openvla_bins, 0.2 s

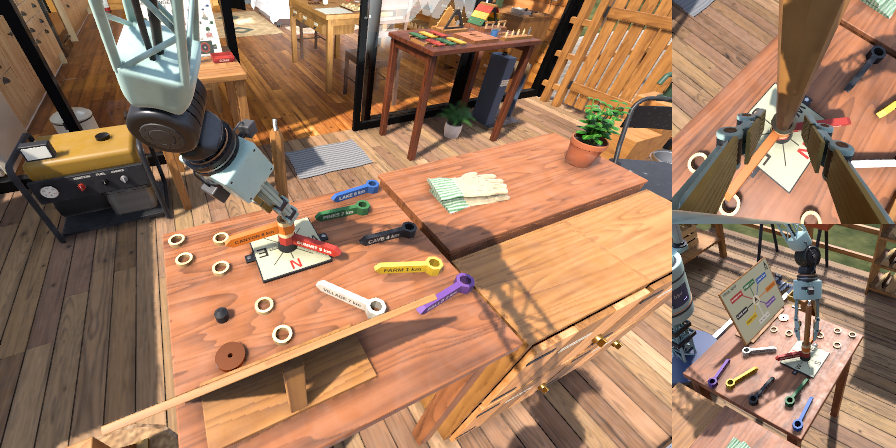R -131 -34 731, 26 35 90, 82 42 -40, 56. Base. Camera 617, 3 -74 -68

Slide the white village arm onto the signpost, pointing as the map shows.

121 125 107 128 129 128 81 128 128 128
